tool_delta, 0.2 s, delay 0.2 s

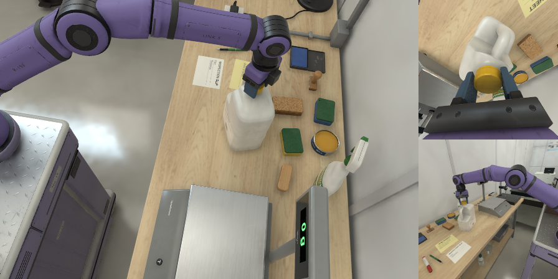R 189 731 551, 0 100 -1, 67 1 74, 47. Camera 993, 7 89 46, 100 -7 0

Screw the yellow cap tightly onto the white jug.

R502501506500500604487
